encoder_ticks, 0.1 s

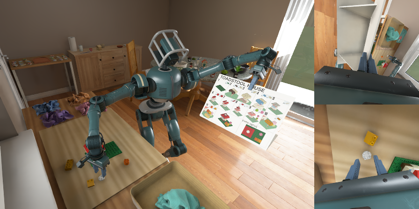R joints 80 73 -85 63 -90 84 -136, 448 -590 61, 0 0 -100, -81 -59 0, 41. L joints 132 39 -112 50 138 -99 34, 542 279 430, 13 -48 -87, 24 -83 50, 3. Torso joints 301. Base. Camera 1108 -616 828, -77 40 -50, 44 90 3
2959,2879,1076,2769,1022,3009,503,41,3545,2488,779,2621,3622,917,2435,3,301,0,0,2048

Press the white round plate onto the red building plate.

2954,2883,1075,2776,1021,3000,505,41,3545,2489,779,2621,3623,918,2436,0,302,0,0,2048
